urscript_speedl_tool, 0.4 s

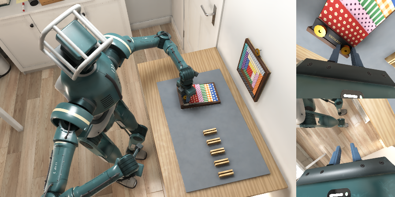R -194 1017 337, -16 96 25, 95 22 -22, 30. L 88 1160 790, -2 100 0, 56 1 -83, 33. Base. Camera 1237, -9 82 57, 99 11 0

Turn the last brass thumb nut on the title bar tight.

speedl(in_tool([0.000, 0.000, 0.000, 0.00, 0.00, 0.00]), a=5) # right
rq_move(186) # right
speedl(in_tool([0.000, 0.001, -0.001, 0.00, -0.01, -1.39]), a=5) # left
rq_move(215) # left
set_base([0.000, 0.000, 0.000])
